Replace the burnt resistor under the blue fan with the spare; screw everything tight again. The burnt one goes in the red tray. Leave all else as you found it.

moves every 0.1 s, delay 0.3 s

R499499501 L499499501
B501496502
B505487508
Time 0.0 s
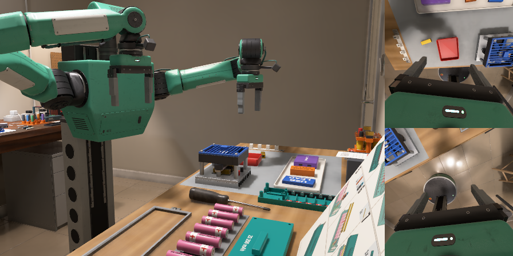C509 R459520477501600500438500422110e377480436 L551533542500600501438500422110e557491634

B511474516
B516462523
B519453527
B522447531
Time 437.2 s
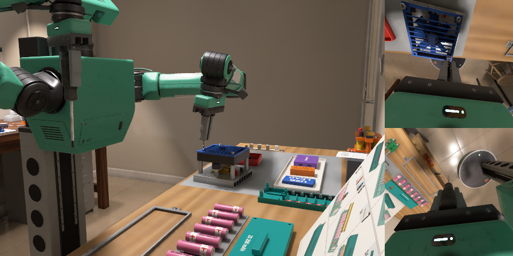C509 R436506428500600500429500570029e359478384 L507548491485598509449500414008e539508575

L499499501
hold
hold
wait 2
L499500501
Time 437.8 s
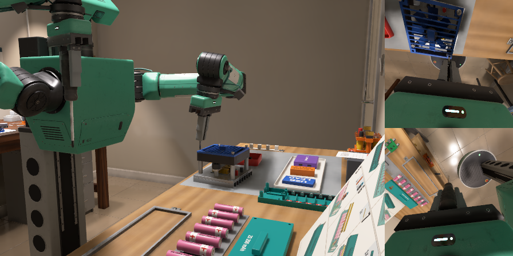C509 R436506428500600500429500570029e359478384 L505548491485598509449500414008e539509575

L499501500
L500502501
L500502501
hold
L499501501
hold
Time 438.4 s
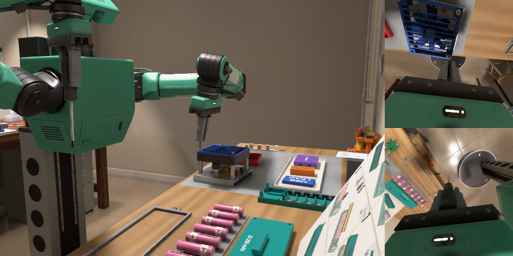C509 R436506428500600500429500570029e359478384 L505549491485598509449500414008e539509575

hold
hold
L500500503
L501501504
L501505503
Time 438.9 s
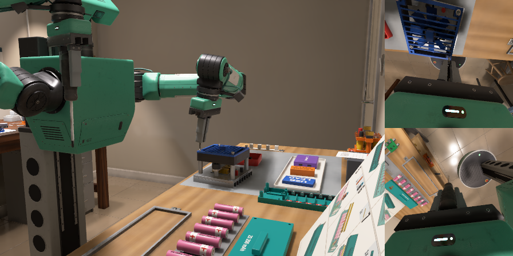C509 R436506428500600500429500570029e359478384 L505549491485598509449500414008e539509575

L500508502
L499510501
L500509501
L500505502
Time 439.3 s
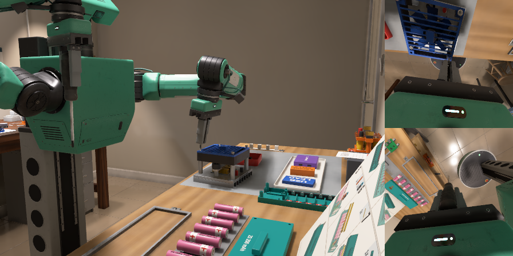C509 R436506428500600500429500570029e359478384 L506551492485598509449500414008e539510575

hold
hold
L499499501
L499499501500500500510
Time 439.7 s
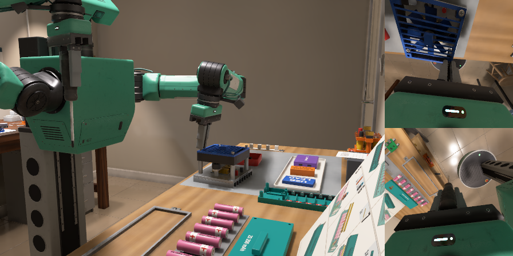C509 R436506428500600500429500570029e359478384 L506554492485598509449500414008e539512576

hold
hold
hold
L501499502
L506494509499500498500
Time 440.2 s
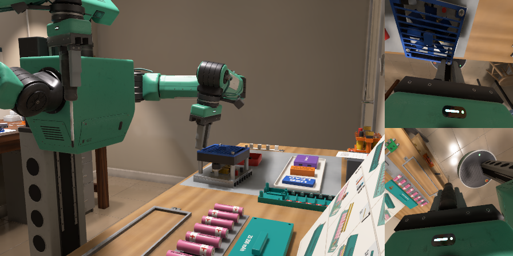C509 R436506428500600500429500570029e359478384 L506554492485598509449500414018e539512576

L513489518498500496500
L524491530496500493500
L531497539495500491500
L529499538495500492500e498496548
L522499529496500494500
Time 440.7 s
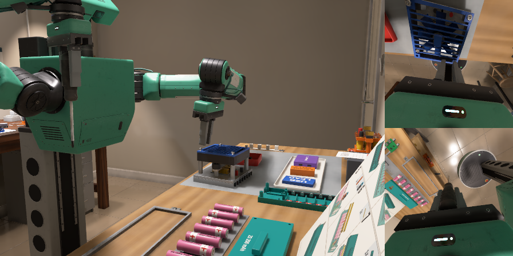C509 R436506428500600500429500570029e359478384 L510552497489599507449500414018e540511580

L512499515498500496500
hold
hold
hold
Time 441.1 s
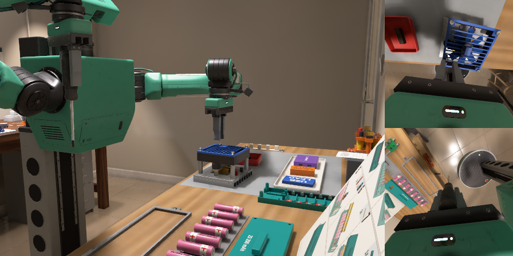C509 R436506428500600500429500570029e359478384 L521551511500600500450500414018e539509600

hold
hold
hold
hold
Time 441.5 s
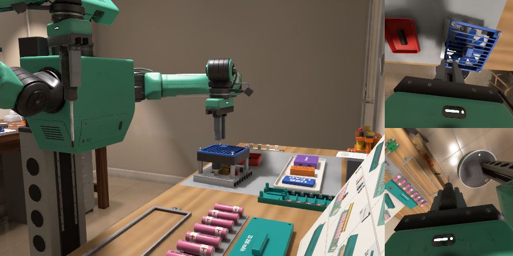C509 R436506428500600500429500570029e359478384 L522551510500600500449500414018e539509601

L500506502
L500512503500501500500
L500511503
L500507502
L500504501
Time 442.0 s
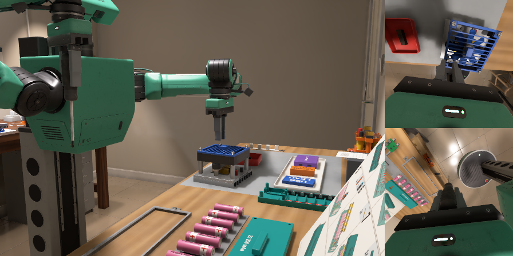C509 R436506428500600500429500570029e359478384 L522553511500600500449500414018e539511602

hold
L499500501500500500482
hold
hold
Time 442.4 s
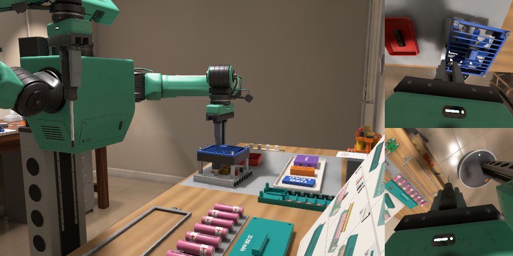C509 R436506428500600500429500570029e359478384 L522556511500600500449500414018e539512602

hold
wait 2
L500491500
L500482500
L499478501
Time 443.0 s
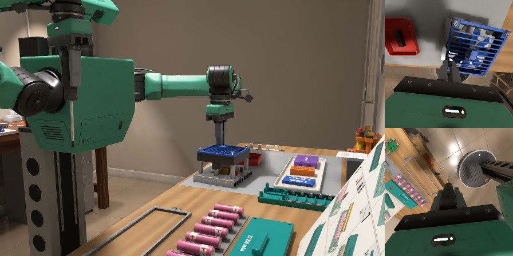C509 R436506428500600500429500570029e359478384 L522556511500600500449500414008e539512602

L499480502
L496488504
L494497507
L493500509
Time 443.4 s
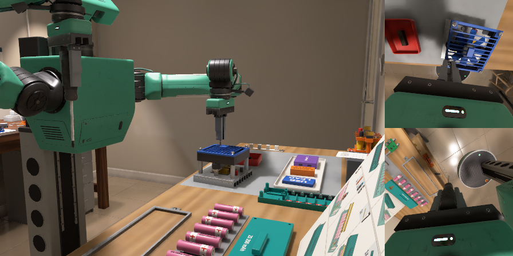C509 R436506428500600500429500570029e359478384 L522549511500600500449500414008e539508601

L493500508
L495500505
hold
hold
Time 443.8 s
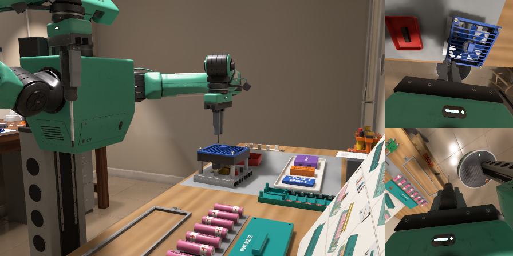C509 R436506428500600500429500570029e359478384 L520548513500600500449500414008e539508603

hold
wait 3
L499501501
L499502501
L499502501
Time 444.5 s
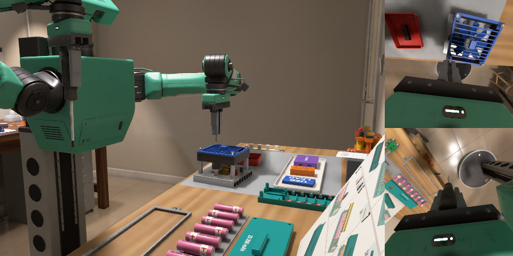C509 R436506428500600500429500570029e359478384 L519548514500600500449500414008e538508604

L499502501
L499502501
hold
L500500501
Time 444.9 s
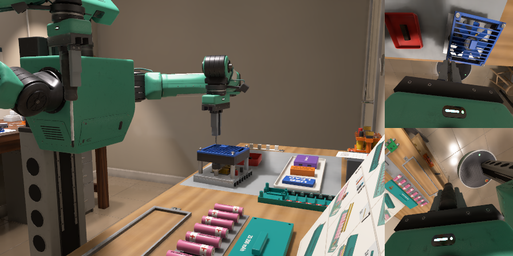C509 R436506428500600500429500570029e359478384 L519549514500600500449500414008e538509604

hold
L499500501
hold
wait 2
L500504501
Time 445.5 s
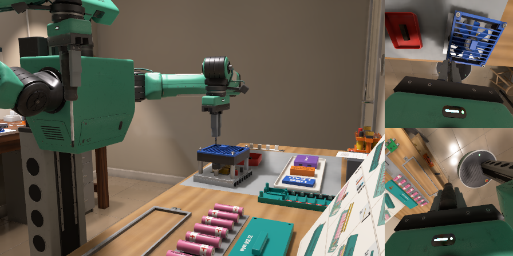C509 R436506428500600500429500570029e359478384 L519550514500600500449500414008e538509604

L500509501
L500510502
L500509502
L500506502
hold
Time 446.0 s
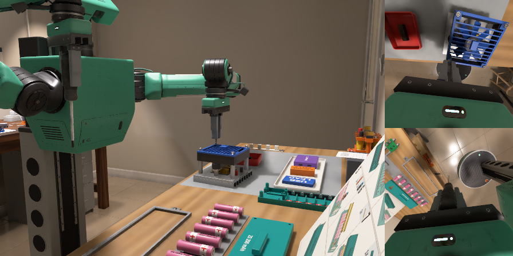C509 R436506428500600500429500570029e359478384 L519552514500600500449500414008e538510604

L499499501
hold
hold
hold
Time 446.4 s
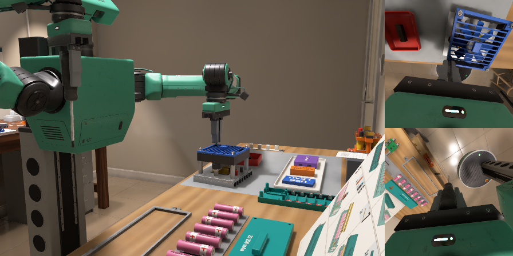C509 R436506428500600500429500570029e359478384 L519555514500600500449500414008e538512604

L500500501500500500510
hold
L499499501
hold
L499493501
Re500499500 L499481501e500488500
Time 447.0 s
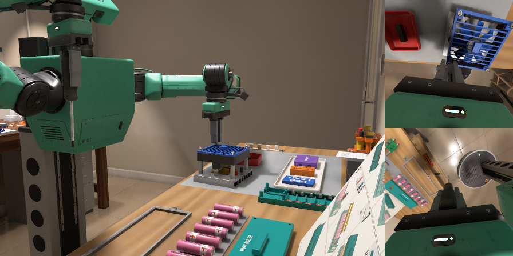C509 R436506428500600500429500570029e359478384 L519555514500600500449500414018e538512604

L500466504499502500500
L501453510500506500500
L503456526500516500500e493471522
L506471549500530500500e486480549
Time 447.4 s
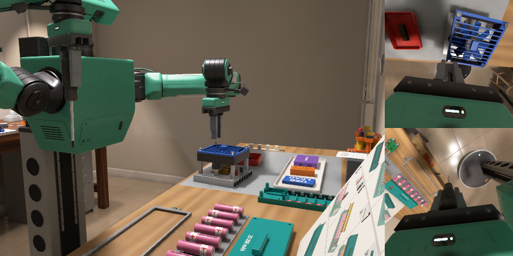C509 R436506428500600500429500570029e359478384 L519549514500600500448500414018e538509604

L508484566500539500500e480499564
L509491571500543500500e474508567
R509500507500495500500 L509495569500543500500
R526501514500487500500 L508495567501542500500
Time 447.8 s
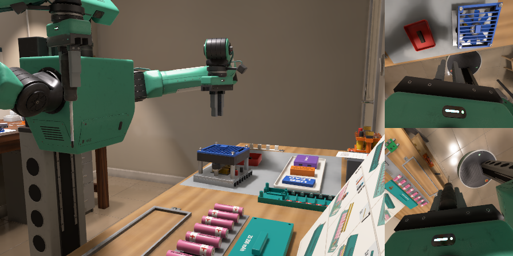C509 R436506428500600500429500570029e359478384 L521534529500600500423500436018e535499616

R542501522500479500500 L508496560501538500500
R552501528500473500500e554462509 L507497549501531500500
R556501531501471499500e560465513 L504498532500520500500
R556502531501470499500e563472515 L501498514500509500500
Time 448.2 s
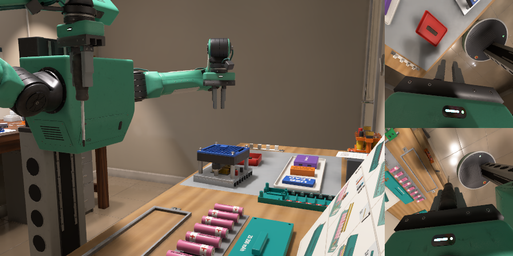C509 R443506432499600500420500560029e364473384 L525531558500600500400500493018e522504644

R556502530501470499500e565480517
R557502529501470499500e565487519
R557502530501470499500e565493521
R556502531501470499500e562498523
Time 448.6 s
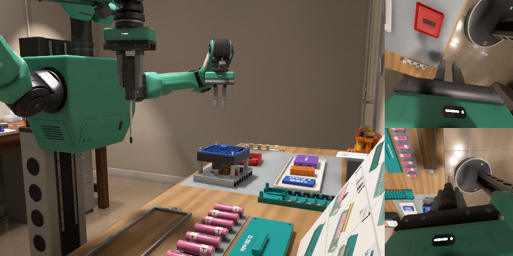C509 R468507445499600500402499521029e390458390 L527530570499600499402499519018e512506656

R556501531500469499500e561502526
R556501531500470499500e560506529
R556501530501470499500e557509531
R557502530501470499500e555512534
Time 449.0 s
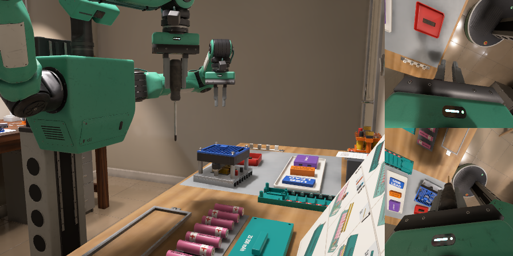C509 R496508460499600500405499470029e424454402 L527530570499600500402499518018e512506656

R553501528501472499500e549513535
R547501525500475499500e542513534
R532500517500482499500e529510526
R513499507500492499500
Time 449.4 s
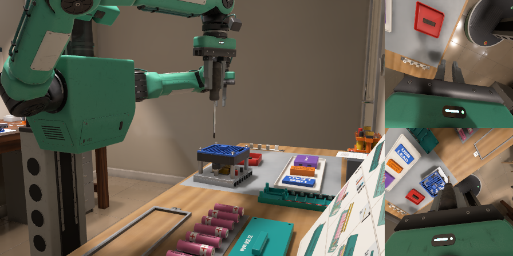C509 R521509473499600501427499432029e448458416 L527530570499600500402499518018e512506656

hold
hold
hold
hold
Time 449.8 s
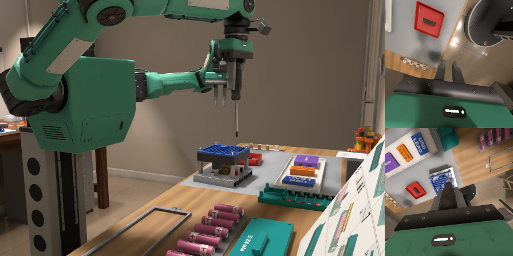C509 R530510478499600500439499421029e455461423 L527530570499600500402499518018e512506656

L499500500
hold
L498499498
hold
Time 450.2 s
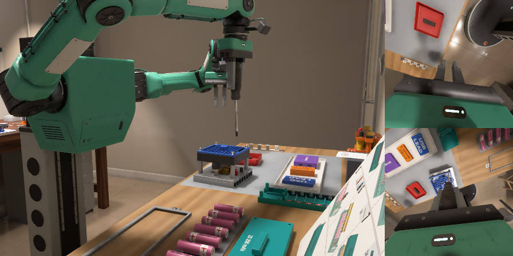C509 R530510478499600500439500421029e455461423 L527530570499600500402499518018e512506656

hold
L499499500
hold
L498498500
L498496499
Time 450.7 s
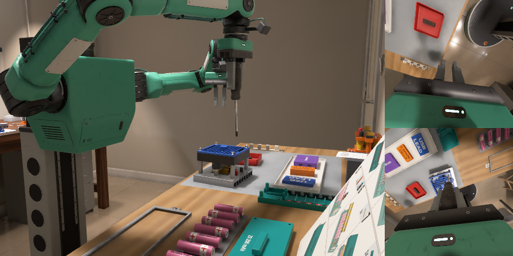C509 R530510478499600500438500421029e455461423 L527530569499600500402499518018e512506656

Re502499499 L499494499e501493499
R499500499e503497498 L499492500e500491500
Re502496498 L498491500e500491500
Re502495499 L498490500e501490499
Re502494498 L499487499e501488499
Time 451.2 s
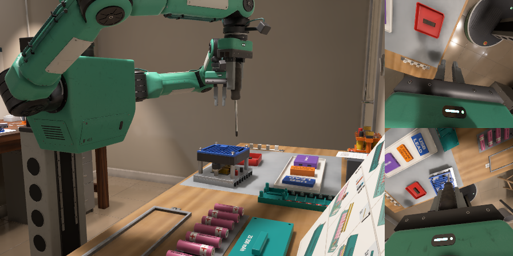C509 R530510478499600500438500421029e455460423 L527529569499600500402499518018e512504656

Re503493498 L499485499e501487499
Re503493498 L498485499e501486499
Re503492497 L498483500e501484499
R498499500e504491497 L498481500e501482499
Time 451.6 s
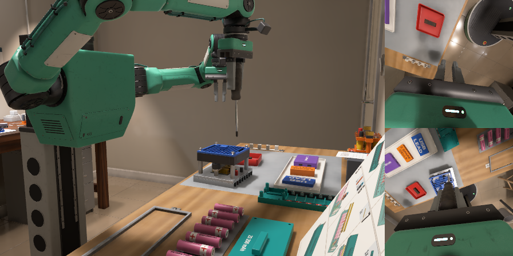C509 R530510478499600500438500421029e455457422 L527525569499600500402499518018e512500656

Re504490498 L499480500e501481499
Re504490498 L499480499e501481499
Re504489498 L498479499e501480499
Re504489498 L498478499e501479499
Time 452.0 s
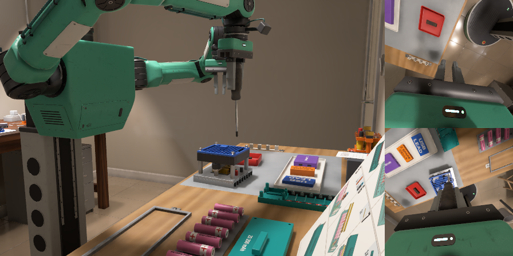C509 R530510478499600500438500421029e456453421 L527518569499600500402499518018e512492656

Re504490498 L498477500e501479499
Re504490498 L499476500e501479498
Re504490498 L499476500e502479498
R498499500e504489498 L498476499e502479498
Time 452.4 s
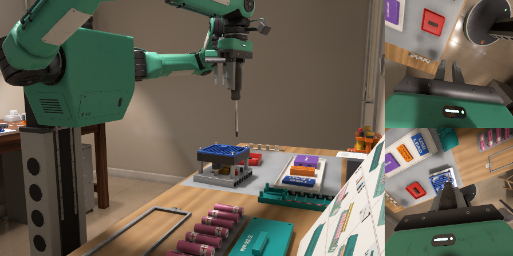C509 R530510478499600500439500421029e458448419 L527509569499600500402499518018e512483656

Re504489499 L498477499e501478499
Re504490499 L498477500e501478499
Re504491499 L498477500e501480499
Re504490499 L498477499e502480498
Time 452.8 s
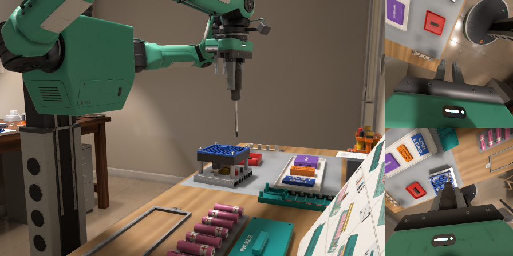C509 R530510478499600500439500421029e459441418 L527497569499600500402499518018e512471656

Re504489500 L499478499e502480498
R498498499e504490500 L499480500e501480499
Re504491500 L498481500e501480499
Re504491500 L498482500e501481499
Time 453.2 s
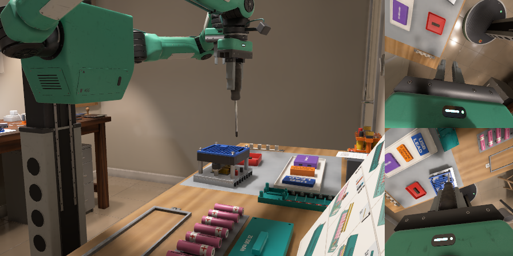C509 R530510478499600500439500421029e461436418 L527488569499600500402499518018e512462656

Re504491500 L498483499e501481499
Re504493501 L498484499e501484499
R498498500e503494501 L498486499e501487499
Re503496501 L498488500e501489499
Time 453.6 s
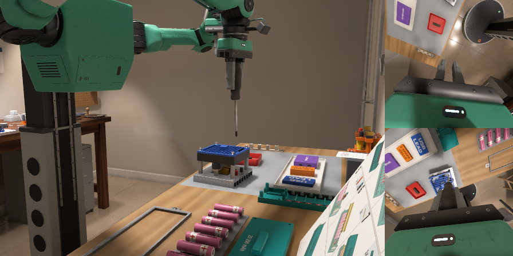C509 R530510477499600500439500421029e462432418 L527480569499600500402499518018e512454656

Re502496501 L498488500e501490499
Re502498501 L498490500e502492498
L499492499e502495498
L499495499e502496497
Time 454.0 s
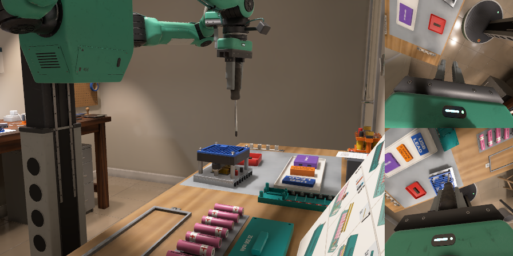C509 R530510478499600500439500421029e463430418 L527475569499600500402499518018e512450656

hold
hold
hold
R498499500501498499500
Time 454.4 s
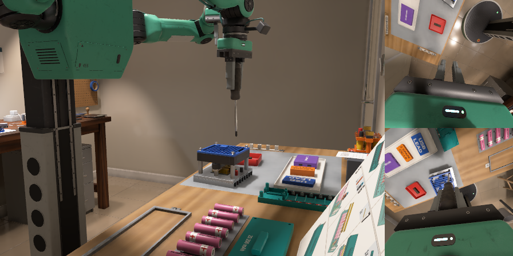C509 R530510478499600500439500421029e464428418 L527472569499600500402499518018e512447656

R497502499501491499500
R495506498500483500500 L498498499
R494510498500475500500
R493512499500470499500
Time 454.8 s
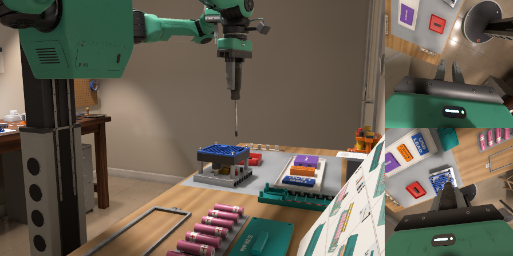C509 R530510478500600501441500419029e463429417 L527472570499600500402499518018e512447656

R493511499501472499500e500509497
R494508498501479500500
R496503498500488500500
hold
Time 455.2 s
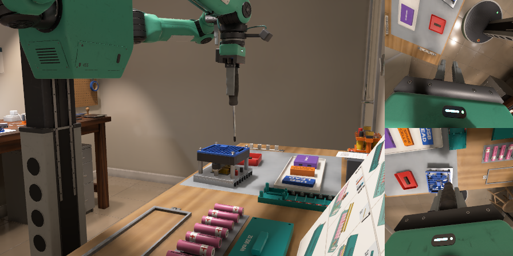C509 R528514477500600500471500404029e463433416 L527472569499600500402499518018e512447656

hold
hold
hold
hold
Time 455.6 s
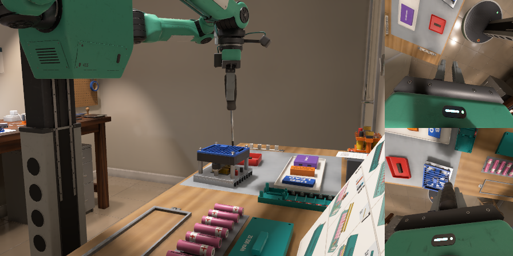C509 R527517477500600501491501400029e463434415 L527472569499600500402499518018e512447656

hold
hold
hold
R497498499
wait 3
R499500500500507500500
R499501501500515500500
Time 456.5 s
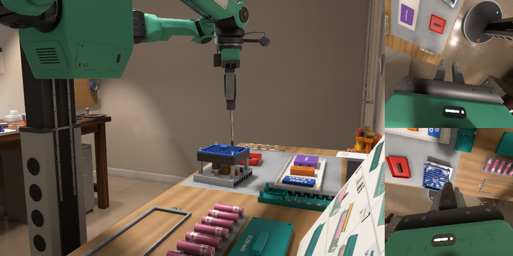C509 R526517477500600501491501400029e463434414 L527472569499600500402499518018e512447656

R499502501500522500500
R499503501500525500500
R499502501500523500500
R499501501499518500500
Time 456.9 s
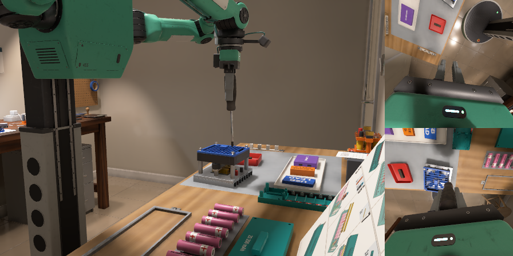C509 R527517477500600501476501403029e463434415 L527472569499600500402499518018e512447656

R499500500499510499500
R498500499500503499500
R498499499
hold
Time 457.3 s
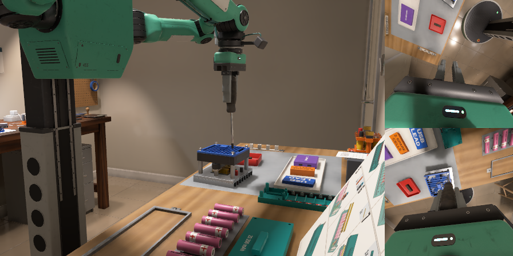C509 R527519477500600500447500415029e464434416 L527472569499600500402499518018e512447656

hold
hold
R499503501
R498508501
R498508500
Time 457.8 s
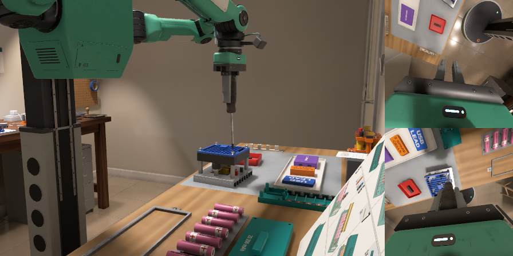C509 R527519477501600500447501415029e463434416 L527472569499600500402499518018e512447656

R499504500500504500500
R500502501500523501500e504497506
R500501502499544500500
R501501501499554500500
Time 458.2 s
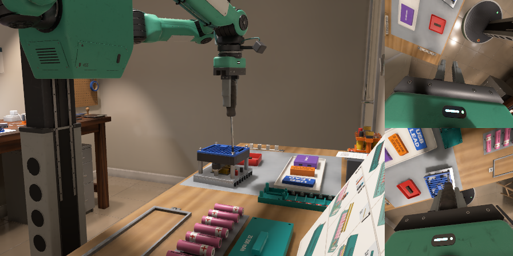C509 R527522478501600500446501416029e464435416 L527472569499600500402499518018e512447656

R501501500499556501500
R502501499499556501500e505493510
R501501498499556501500
R500502497499556501500
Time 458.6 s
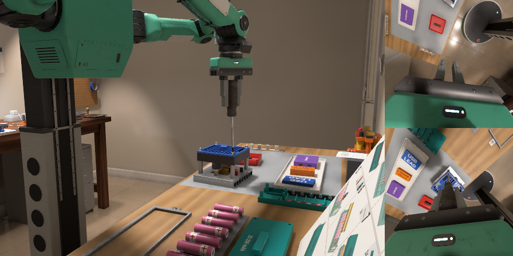C509 R528522479501600500406501465029e465433418 L527472570499600500402499518018e512447656

R500502497499556502500e505492511
R499502496499556502500
R498502496498556503500
R498502495499557503500
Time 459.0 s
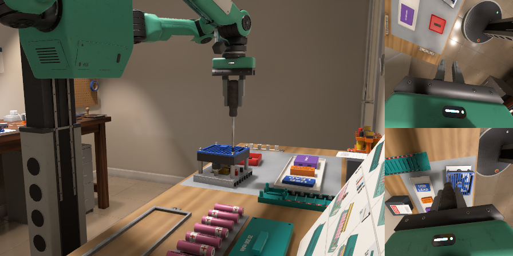C509 R530521479502600501417501555029e466428421 L527472569499600500402499518018e512447656

R497502495499556503500
R495502495499556503500e504490512
R494502495499556503500e504489513
R494502496499556503500e503490512
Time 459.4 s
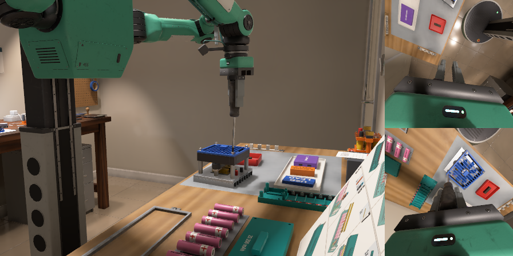C509 R531521477502600500476500597029e466424424 L527472569499600500402499518018e512447656

R494502497500556503500e503500505
R493502497500556503500e502502502
R492502497500556503500e501506498
R492502498500556503500e501503500
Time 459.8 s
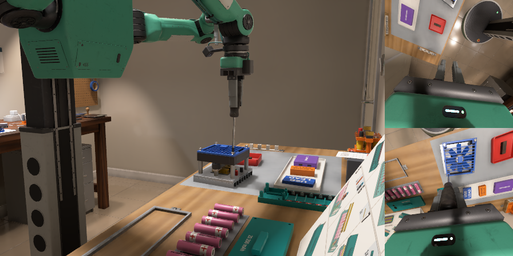C509 R531521475502600500564499577029e466418427 L527472570499600500402499518018e512447656

R492502499501552503500e501507497
R494502500500533503500e502510496
hold
R496502500501502502500
